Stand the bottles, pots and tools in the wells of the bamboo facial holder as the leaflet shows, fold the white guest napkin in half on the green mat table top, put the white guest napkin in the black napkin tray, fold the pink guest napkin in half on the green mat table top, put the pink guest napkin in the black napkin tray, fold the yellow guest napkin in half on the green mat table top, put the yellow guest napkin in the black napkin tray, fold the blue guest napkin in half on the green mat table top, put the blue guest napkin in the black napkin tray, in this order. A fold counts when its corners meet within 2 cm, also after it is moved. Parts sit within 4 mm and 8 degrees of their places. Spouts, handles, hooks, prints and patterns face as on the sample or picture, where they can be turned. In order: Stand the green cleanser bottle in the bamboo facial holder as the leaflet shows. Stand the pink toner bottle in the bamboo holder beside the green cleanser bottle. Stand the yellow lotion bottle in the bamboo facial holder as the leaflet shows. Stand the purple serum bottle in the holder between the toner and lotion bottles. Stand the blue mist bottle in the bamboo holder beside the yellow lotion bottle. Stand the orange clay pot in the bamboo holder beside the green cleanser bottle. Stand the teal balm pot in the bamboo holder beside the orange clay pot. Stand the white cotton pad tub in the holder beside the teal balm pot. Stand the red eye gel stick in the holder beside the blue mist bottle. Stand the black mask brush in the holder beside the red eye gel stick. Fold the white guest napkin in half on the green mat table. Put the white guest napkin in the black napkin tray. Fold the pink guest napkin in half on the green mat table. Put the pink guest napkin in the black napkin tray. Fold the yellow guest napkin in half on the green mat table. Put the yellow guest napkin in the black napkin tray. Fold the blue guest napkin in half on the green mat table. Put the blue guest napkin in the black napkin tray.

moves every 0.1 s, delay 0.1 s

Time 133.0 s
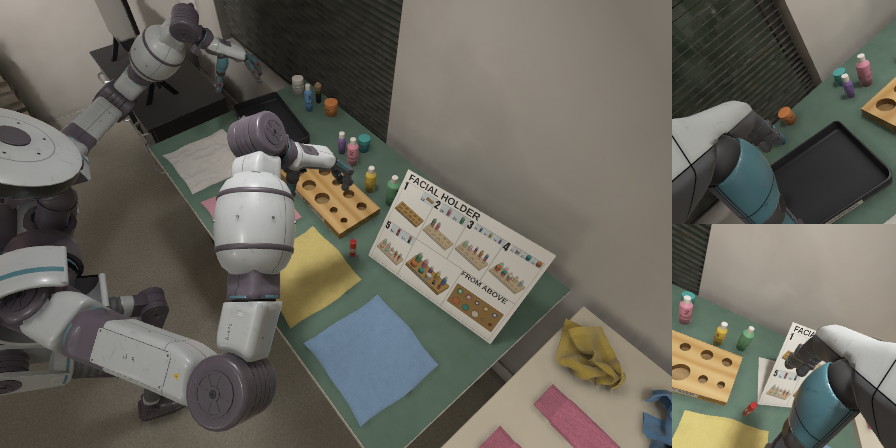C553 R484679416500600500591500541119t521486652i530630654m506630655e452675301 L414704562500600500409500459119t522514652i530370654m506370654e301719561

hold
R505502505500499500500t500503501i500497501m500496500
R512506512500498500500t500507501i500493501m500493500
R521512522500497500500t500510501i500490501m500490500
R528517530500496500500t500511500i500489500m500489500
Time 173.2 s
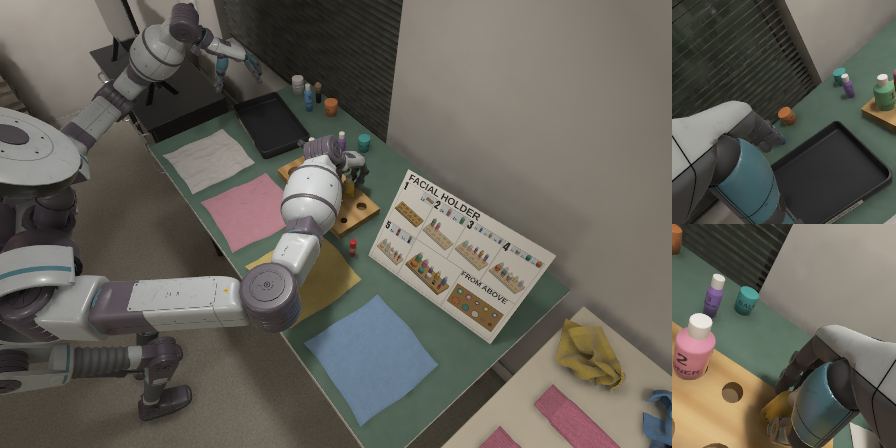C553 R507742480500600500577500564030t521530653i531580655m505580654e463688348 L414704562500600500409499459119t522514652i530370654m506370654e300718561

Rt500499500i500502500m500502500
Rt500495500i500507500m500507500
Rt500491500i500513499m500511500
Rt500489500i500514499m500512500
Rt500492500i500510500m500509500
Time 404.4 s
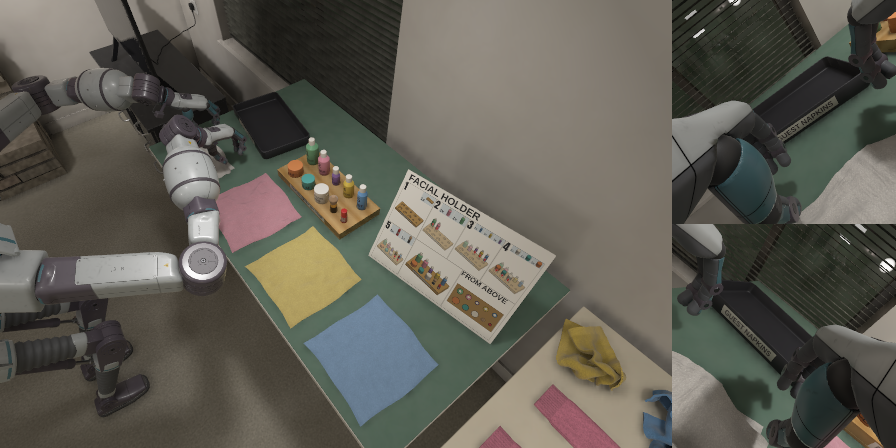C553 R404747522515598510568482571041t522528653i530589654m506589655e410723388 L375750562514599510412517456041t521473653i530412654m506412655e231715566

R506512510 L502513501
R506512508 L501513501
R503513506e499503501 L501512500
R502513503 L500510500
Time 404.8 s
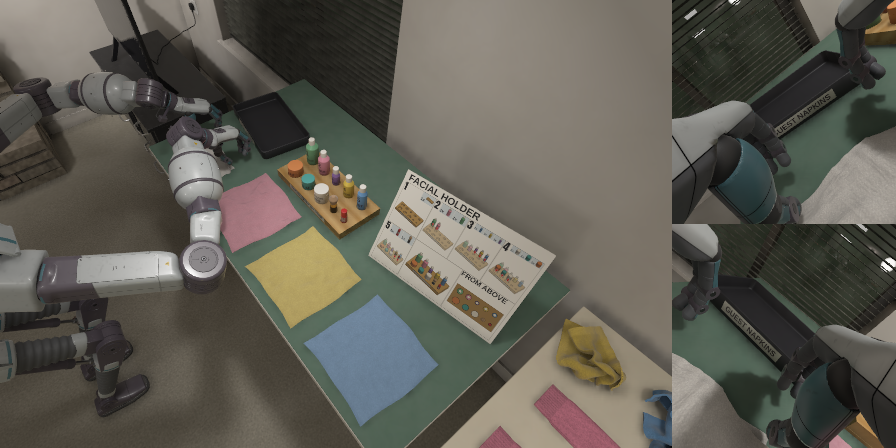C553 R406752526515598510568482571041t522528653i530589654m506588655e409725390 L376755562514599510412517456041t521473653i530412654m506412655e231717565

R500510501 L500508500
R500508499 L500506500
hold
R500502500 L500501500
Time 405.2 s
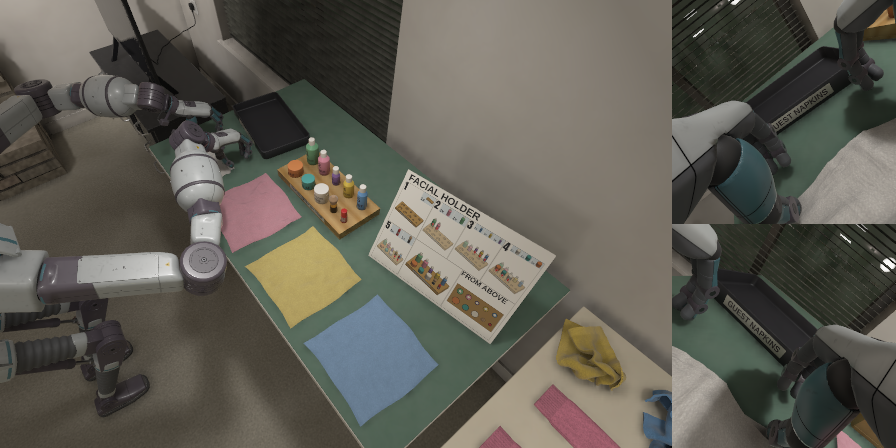C553 R406755526515598511568482571041t522528653i530589654m506588655e409726389 L376757562514598510412517456040t521473653i530412654m506412655e231718565

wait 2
Lt501499500
hold
R500501500
hold
R500502500
hold
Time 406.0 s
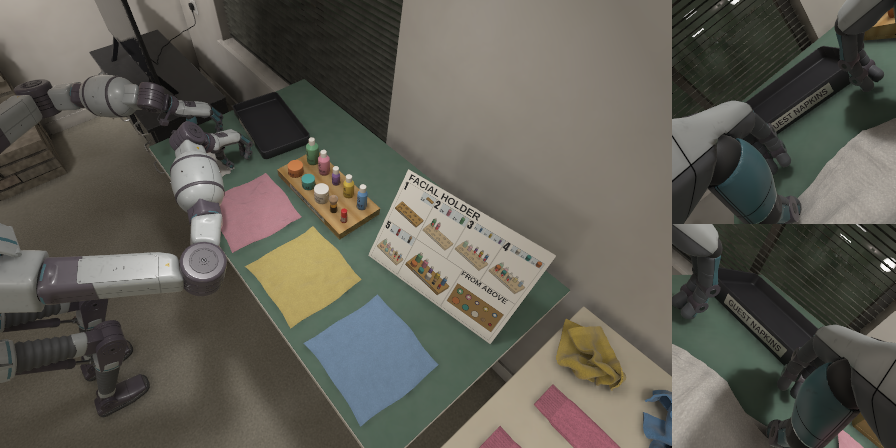C553 R406756526515598511568482571041t522528653i530589654m506588655e409726389 L376757562514599510412517456040t521472653i530412654m506412655e231718565

Lt501499501
hold
hold
Rt500500501 L500502501t501500500
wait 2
R501502501 L501502500
Rt499499500
R500502500 L499502502
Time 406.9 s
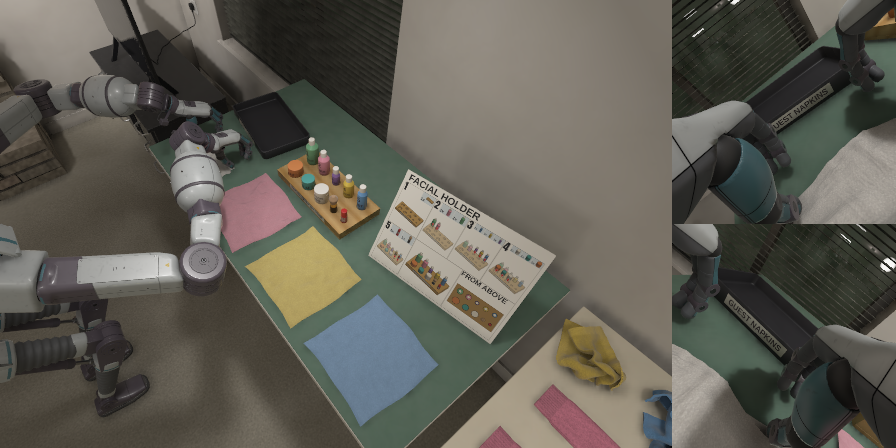C553 R406756526515598511568482571040t522528654i530589654m506588655e409726389 L376757562514599510412517456040t522472654i530412654m506412655e231718565

R500501500 L498502503
L497501504
L497501505t499501499
Rt499498500 L496502505
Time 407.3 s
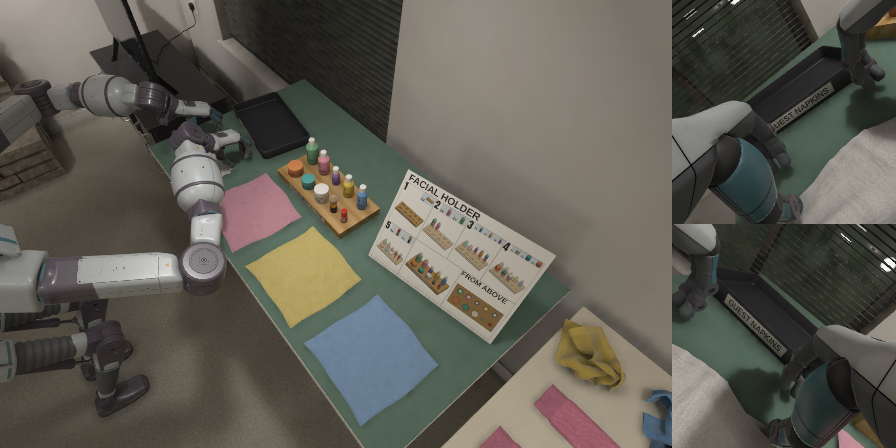C553 R406756526515598511568482571040t521528654i530589654m506588655e409726389 L375757563514599510412517456039t523471654i530412654m506412655e230718565

L496501505t498502499
L497501504t498502500
R500502500t500499499 L498501504
L497501504t498501501
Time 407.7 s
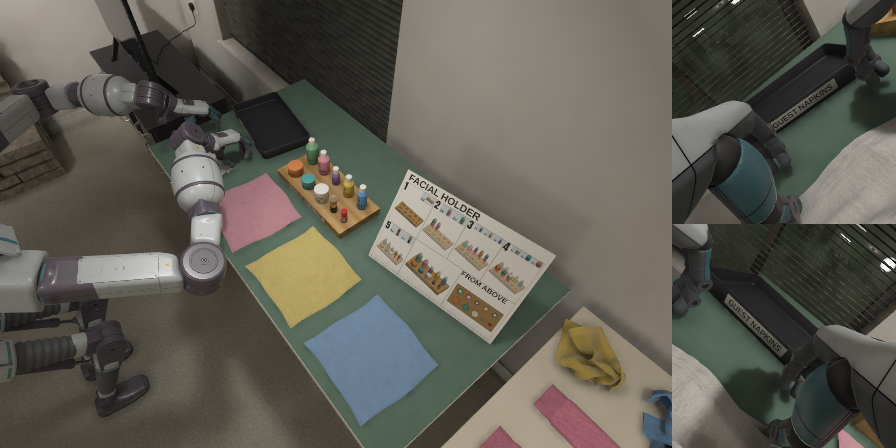C553 R406756526515598511568482571041t521528653i530589654m506588655e409726389 L374758565514599510412517456040t522472652i530412654m506412655e228718565

R500501500 L497501504
hold
hold
Rt500499501 L500502501t497502500
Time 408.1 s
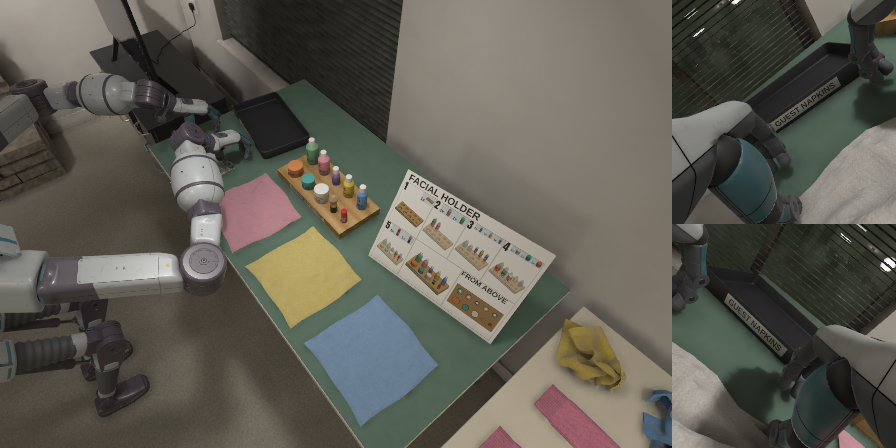C553 R406756526515598511568482571041t521528652i530589654m506588655e409727389 L373757566514599510412517456039t522472653i530412654m506412655e227717565

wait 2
Lt497502500
hold
Rt500498500
R501496500 L500497501
R501489500 L499491500499500501500
R500479500499500501500t500499500 L499482499
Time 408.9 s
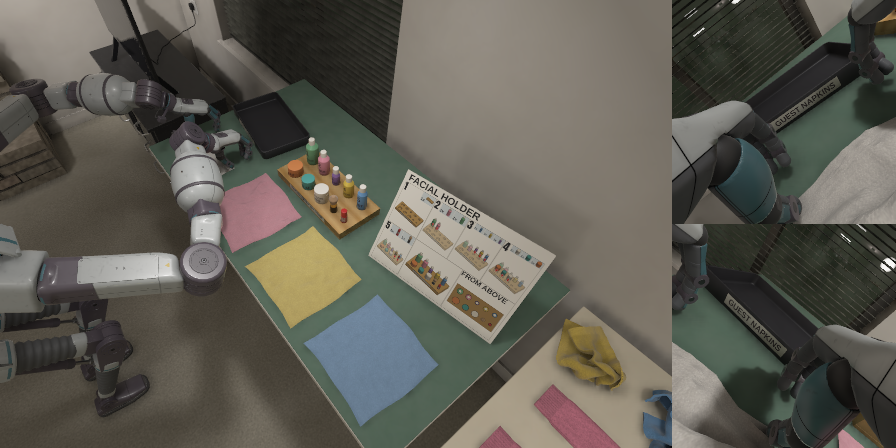C553 R406755526515598511568482571042t521527653i530589654m506588655e409726389 L373757566514599510412517456041t520473653i530412654m506412655e228717565

R499473499498500502500t500501500 L499476497499501502500t501499500
R495473496498500502500e503484504 L495476494498500503500t502499500
R489479492498500503500e503487501 L490480489498500503500
R482486488498500503500e502493499 L486485485498500503500
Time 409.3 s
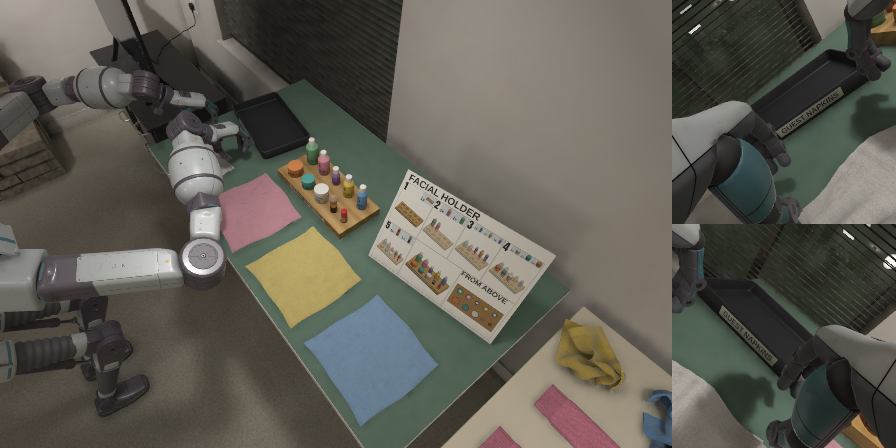C553 R404745525512599509568485572041t521527653i530589654m506588655e410720391 L371748564511599508411513455041t521473653i530412654m506412655e228713566

R478490485498500503500e502496497 L483490483498500503500
R476493484497500503500 L482492483497500503500
R476494484497500504500 L482493482497500503500
R476494485497500504500 L482492482497500504500e490491501
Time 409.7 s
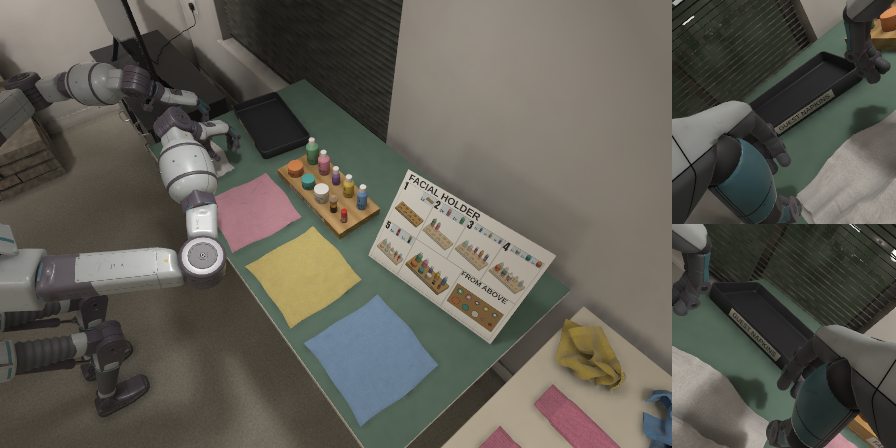C553 R395741519508600506569490572041t521527653i530589654m506588655e411719390 L364744557507600505411508455041t521473653i530412654m506412655e224711566

R477495485497500503500 L482492483497500504500
R478495485497500503500 L483492484497500504500
R480495487497500503500e501496500 L485495484
R484496490498500503500 L488495488498500502500
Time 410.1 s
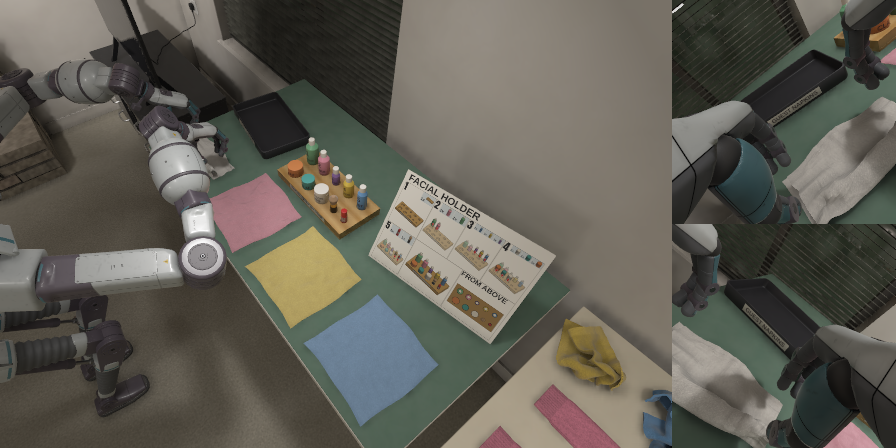C553 R386739512503600503569496572041t521527653i530589654m506588655e411719389 L356741550502600501411503455041t521473653i530412654m506412655e221708566

R488496492498500502500 L491496491498500502500
R493499495 L495498496499500502500
hold
hold
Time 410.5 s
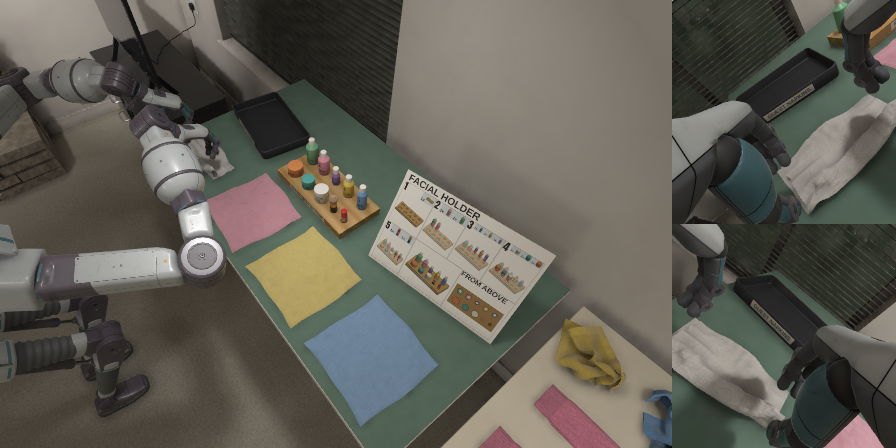C553 R381738510501600501569498572041t521527653i530589654m506588655e411719389 L353740547500600500411500455041t521473653i530412654m506412655e220707566

L500500500
hold
R502504501 L501504499
R504509502 L502509499
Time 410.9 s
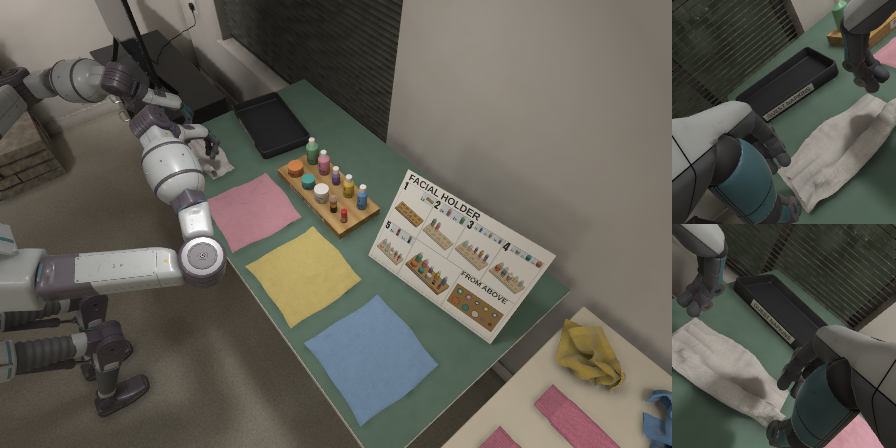C553 R381738510501600501569499572041t521527653i530589654m506588655e411719390 L353740547500600500411500455041t521473653i530412654m506412655e220707566

R507517504 L504516499
R509521505 L505521500
R508525504 L504524499499500501500
R505525502e498510494 L502524500
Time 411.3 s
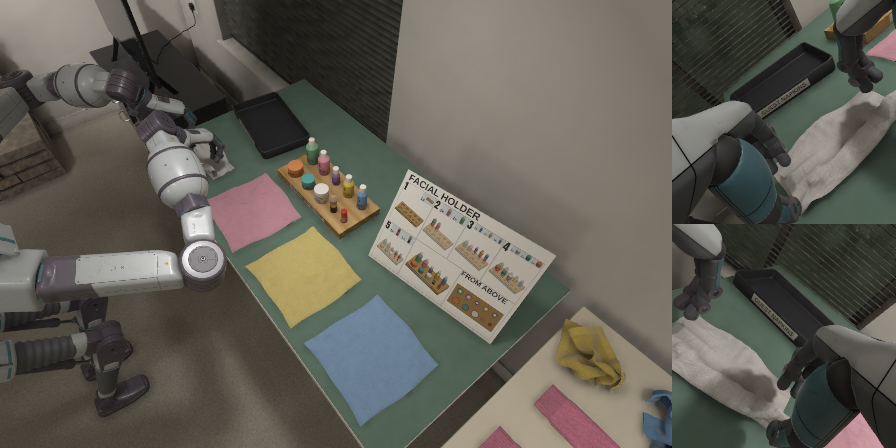C553 R384745511501600500569499572041t521527653i530589654m506589655e410722389 L355747547500600500411500455041t521473653i530412654m506412655e221710566

R502525500500500500500e499509494 L501522500500500500500
R501521500 L500521500
R500518500 L499517500e497503499
R500513500 L500512500
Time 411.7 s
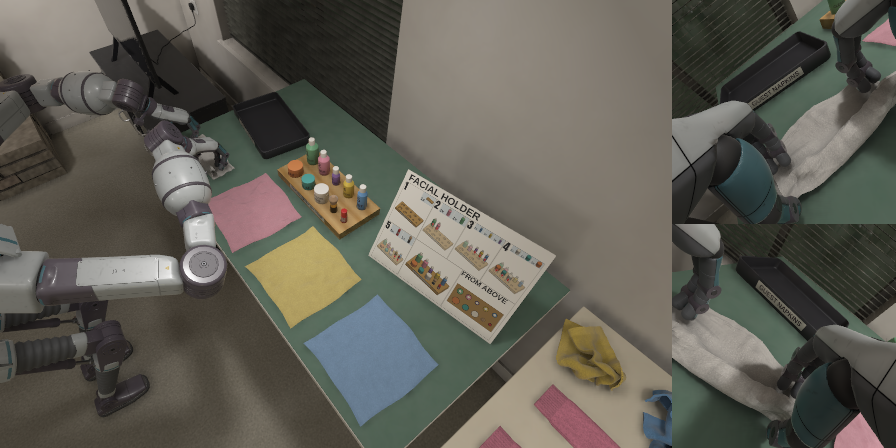C553 R385755512501600500569499572041t521527653i530589654m506588655e410727386 L355756547499600499411499455041t521473653i530412654m506412655e220713565

R500508499 L500507500
hold
hold
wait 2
L500501500
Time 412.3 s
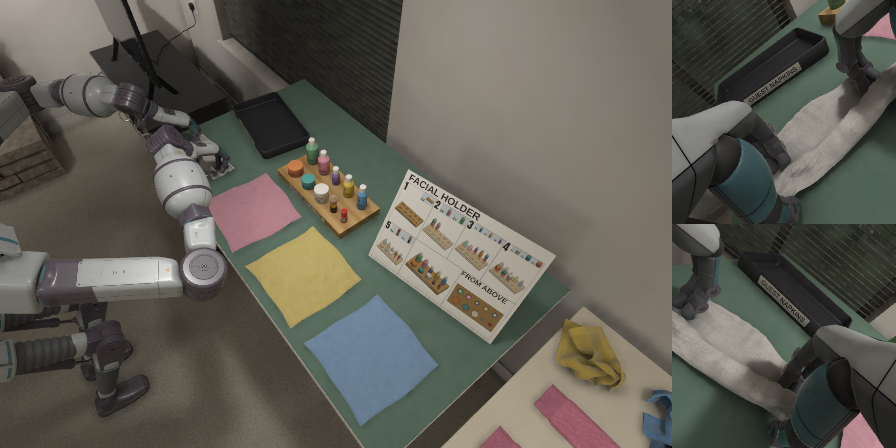C553 R385757511501600500569499572041t521527653i530589654m506588655e409728386 L355758547499600499411499455041t521473653i530412654m506412655e220714565

L500503500
L500504500
L500503500
L500503500
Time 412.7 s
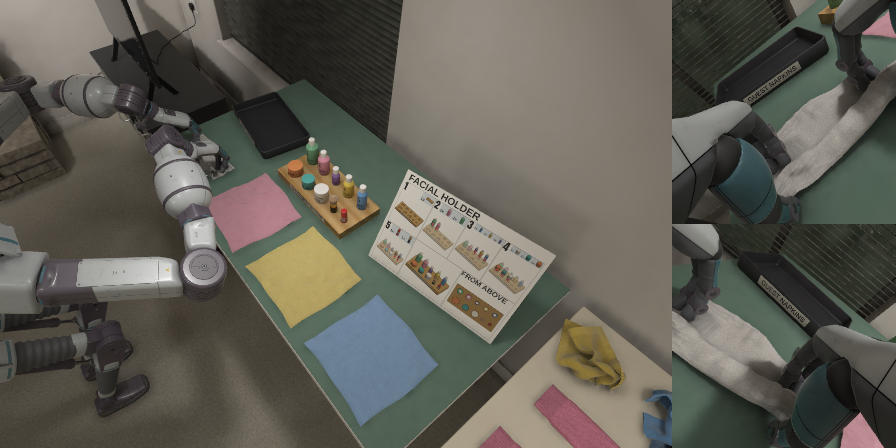C553 R385757511501600500569499572041t521527653i530589654m506588655e409728386 L355759547499600499411499455040t521473653i530412654m506412655e220714565

Lm500499500
hold
L500503500
hold
Li500499501
hold
Lt500499500
hold
Rt500503500i500497500m500496500 Lt500496500i500504500m500503500
Rt500505500i500496500m500495500 Lt500495500i500506500m500504500
Ri500496500m500495500 Lm500504500
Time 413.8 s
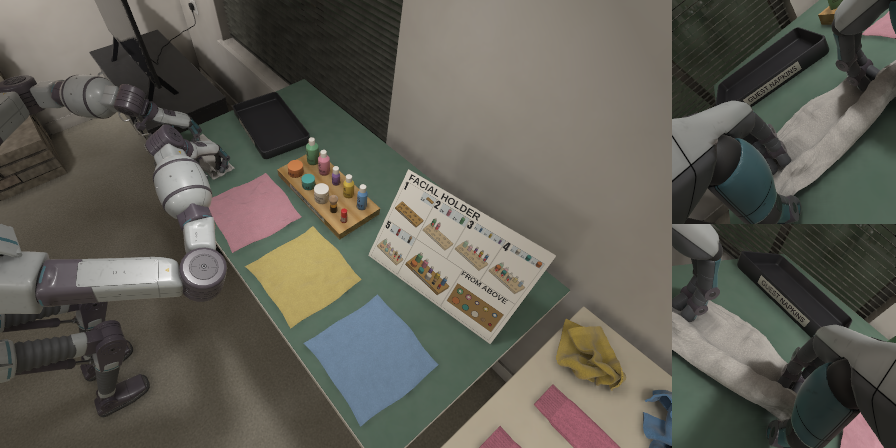C553 R385757511501600500569499572040t521528653i530588654m506588655e409728386 L355759547500600500411500455039t521472653i530413655m506412654e220714565

Rt500504500i500496500m500495500 L499503500t500496500i500504499m500505500
Rt500504500i500496500m500495500 Lt500496500i500501499m500504500
Ri500496500m500495500 Lt500496500m500504500
Rt500504500i500496500m500495500 L500502499t500496500m500505500
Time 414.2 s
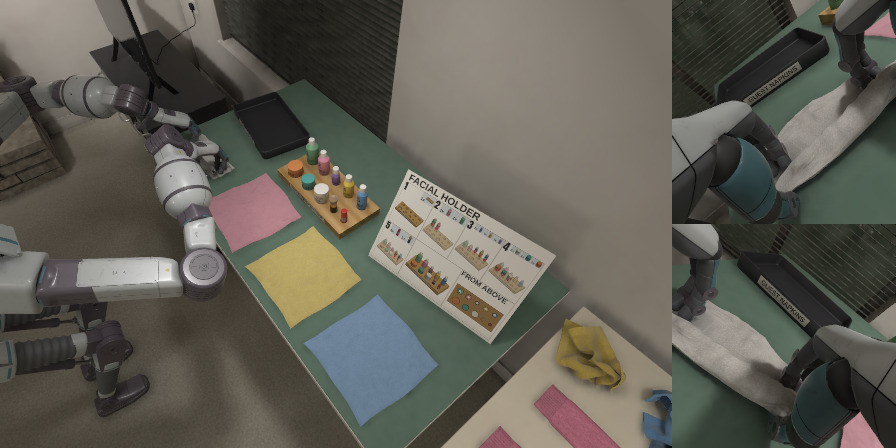C553 R385757511501600500569499572028t522533653i530583654m506581655e409728386 L355759547500600500411500455029t521467653i530417654m506418654e219714565

Rt500504500i500496500m500495500 L500502500t500495500i500499500
Rt500504500i500496500m500495500 Lt500495500m500505500
Rt500504500i500495500m500495500 L500503500t500494499m500505500
Rt500504500i500495500m500495500 Lt500493499m500505500
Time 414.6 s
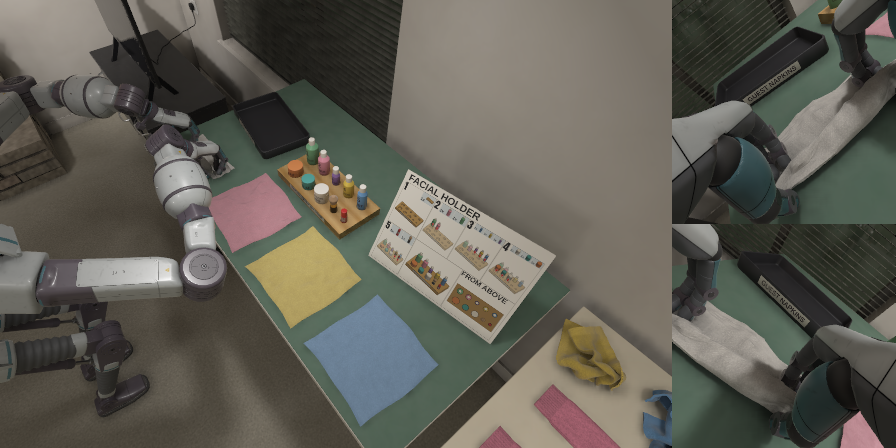C553 R385757511501600500569499572017t522538653i530577655m506574655e409728386 L355759546499600499411499455025t521465654i530416654m506423654e220714565

Rt500504500i500495500m500495500 Lt500493499i500499500m500505500
R500501501t499504500i500495500m500494500 L501502501m500505500
R500502501t499504500i500495500m500494500 Lt500494499m500505500
R500503501t500504500i500495500m500494500 Lt500494499m500505500
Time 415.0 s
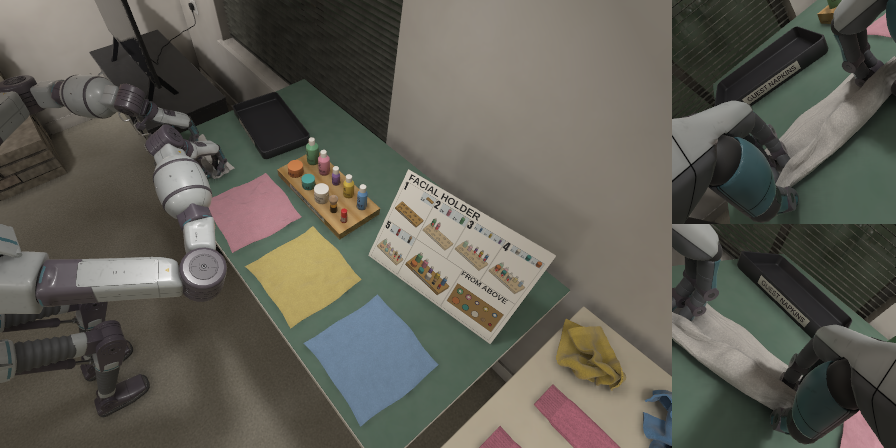C553 R385757511501600500569499572008t522542653i530572655m506569655e409728386 L355759546499600499411499455019t522461654i530415654m506429654e220714565

R500503500t500505500i500495500m500494500 L500503501t499495500m500505500
Rt500506500i500494500 Lm500505500
Rt500507499i500494499 Lt499497500m500505500
Rt500503499i500493499m500498499 Lt499496500m500499500
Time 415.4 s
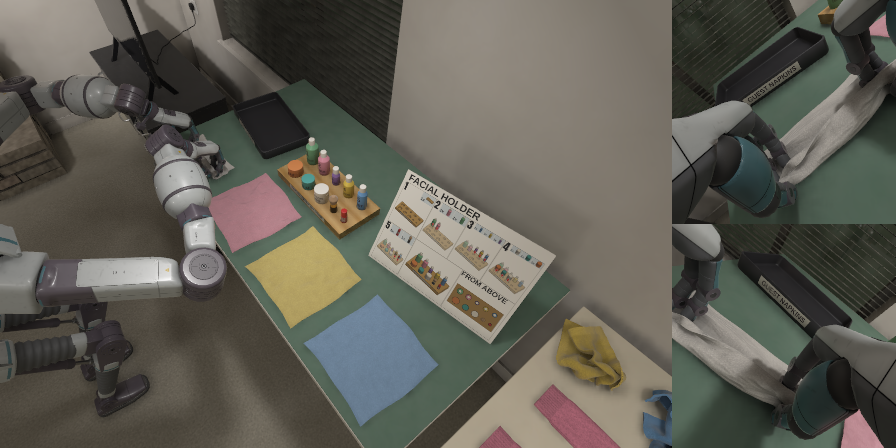C553 R385757512501600500569499572000t521544654i530567656m506563656e409728386 L355759546500600500411499455011t522456653i530415654m506434655e220714565

Rt501513496i499492497m500495497 Lt499495500m500498500
R501503500t502522493i499487495m501492496 Li500499500
Rt503529489i499484492m501490495 Lt499495499
Lt499494499
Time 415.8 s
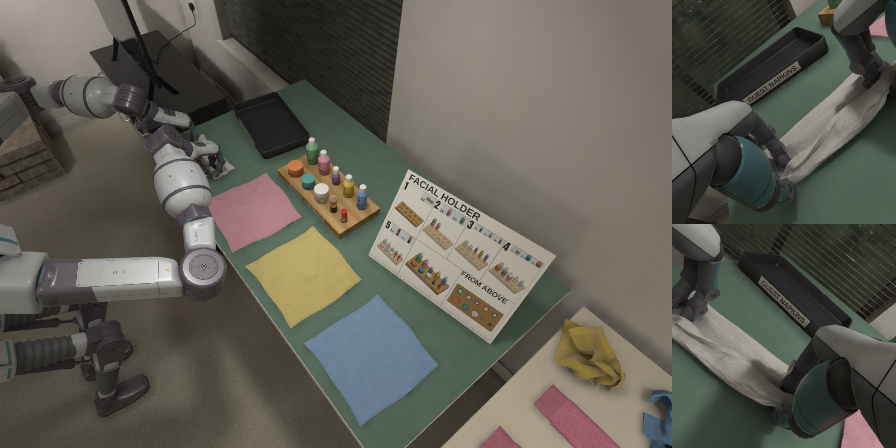C553 R385757512501600500569499572000t522545654i530564655m505562655e409728386 L355759546499600499411499455008t522453654i530414654m506433654e220714565

Li500499500
hold
Rt502525490 Lt500497499
Lt501489496i500505499m500503498
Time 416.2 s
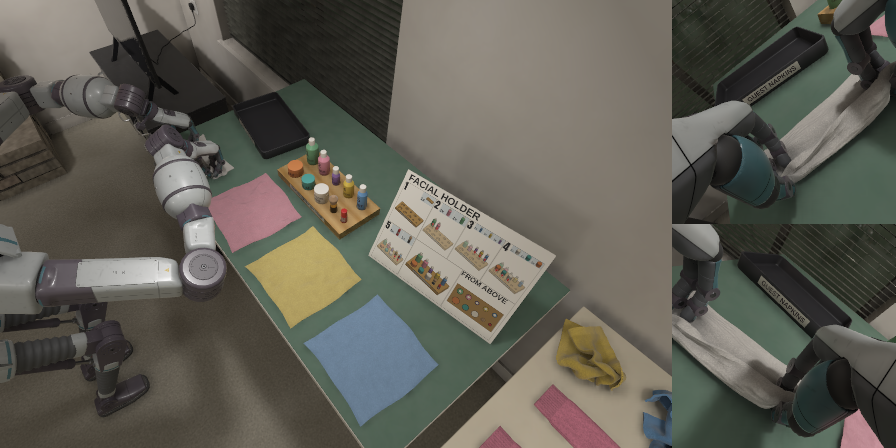C553 R385757511501600501569499572000t522547653i531564654m506560654e409728386 L355759546499600499411499455007t522450654i530413654m506433655e220714565

L500502501t502481493i500511498m500506497
L500502501t502476490i500514496m500508496
L500502501i500511497
L501503501t501481492m501508497
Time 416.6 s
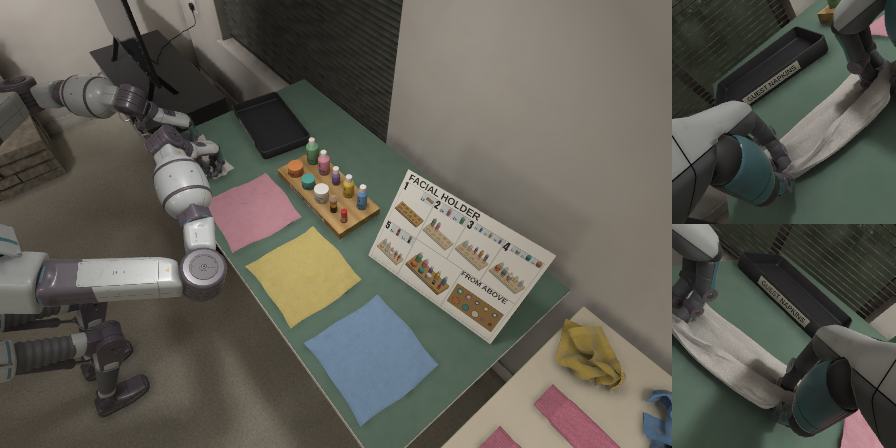C553 R385757511501600501569499572000t522547653i531564654m506560654e409728386 L355759546499600499411499455000t523444652i530421653m505434654e220714565

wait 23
R501498500 L500496501
R500491500 L500490501
R499482499 L501481501
R498476498 L500475500t500482492
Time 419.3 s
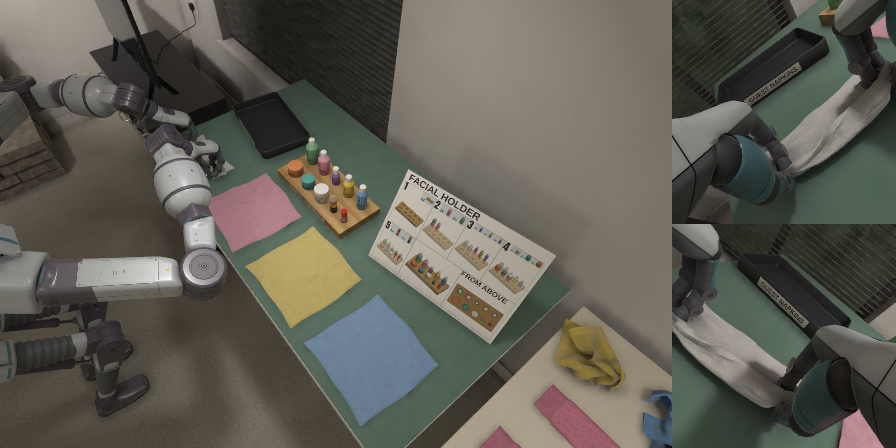C553 R385756511501600500569499572000t522548653i532564655m506559654e409727386 L355757547499600499411499455000t524442652i530422652m506434654e220714565

R497473496 L498471498
R496473496e504485502 L497472497
R495473495 L496473497
R495474495500500500500 L496473497
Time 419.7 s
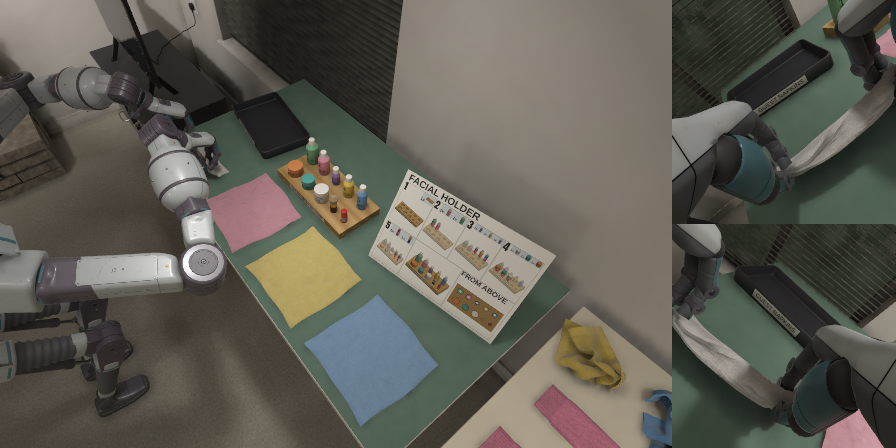C553 R384744510501600501569499572000t522548653i532564655m506559654e411721388 L354745546499600499411499455000t524442651i530422652m506434654e221709566

R494475495 L496473496e500488502
R494474496 L496474496m501508496
R494476496 L496475496
R495479496 L496478497500500500500
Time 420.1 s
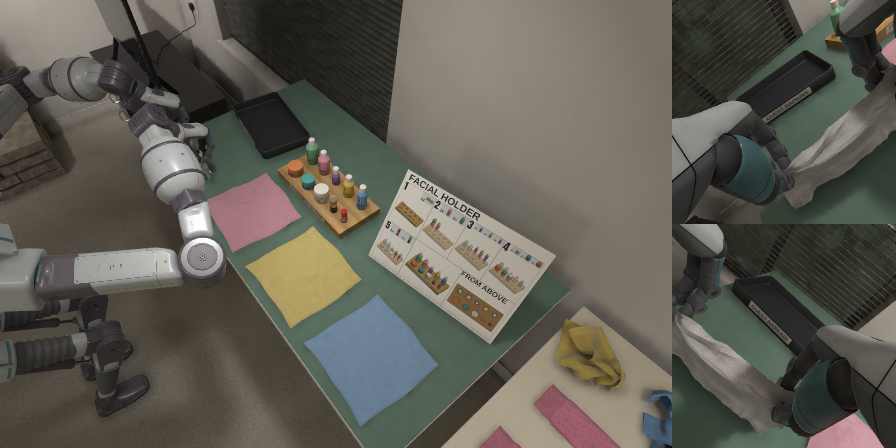C553 R382735508501600501569499572000t522548653i532564655m506559654e411717389 L353735545500600499411499455000t524442651i530422652m506434654e221706566

R497483497 L497482497
R497488498 L498488498
R498494499 L499494499
hold
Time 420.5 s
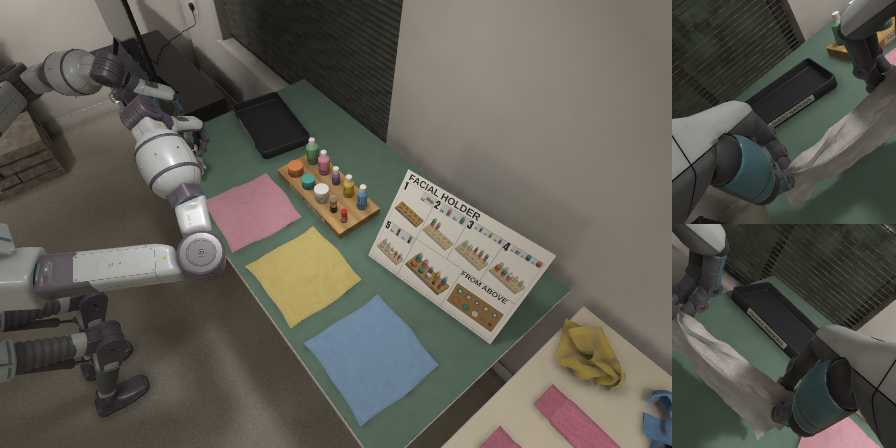C553 R380727507501600501569499572000t522548653i532564655m506559654e412714391 L351728543500600500411500455000t524442651i530422652m506434654e222704567

hold
hold
hold
hold
